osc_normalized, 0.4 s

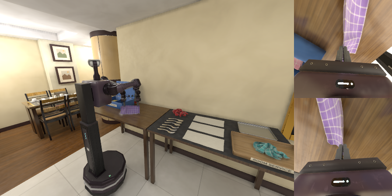R 583 -123 107, -3 5 -100, 87 50 0, 2. L 482 52 107, 3 -5 -100, -87 -50 0, 2. Base. Camera -658 -1126 656, 80 54 -26, 55 -83 -3

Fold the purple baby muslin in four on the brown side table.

[0.028, 0.016, 0.305, 0.000, 0.000, 0.000, 1.00, 0.028, 0.016, 0.306, 0.000, 0.000, 0.000, 1.00, 0.000, 0.000, 0.000]
